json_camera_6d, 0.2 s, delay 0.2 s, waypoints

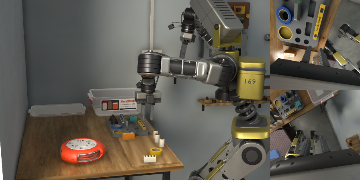R 238 -172 1952, -18 96 22, 2 -22 98, 30. L 57 124 1749, -1 97 23, 98 -4 22, 25. Base. Camera 594, 1 -97 -23
{"right": {"position": [0.238, -0.172, 1.952], "rotation": [-0.984, -0.177, -0.016, 0.024, -0.220, 0.975], "gripper": 0.030}, "left": {"position": [0.057, 0.124, 1.749], "rotation": [-0.221, -0.225, 0.949, 0.975, -0.037, 0.219], "gripper": 0.025}, "base": [0.000, 0.000, 0.000]}

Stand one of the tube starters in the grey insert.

{"right": {"position": [0.239, -0.173, 1.953], "rotation": [-0.984, -0.177, -0.019, 0.021, -0.218, 0.976], "gripper": 0.030}, "left": {"position": [0.091, 0.152, 1.638], "rotation": [-0.204, -0.223, 0.953, 0.979, -0.040, 0.200], "gripper": 0.030}, "base": [0.000, 0.000, 0.000]}
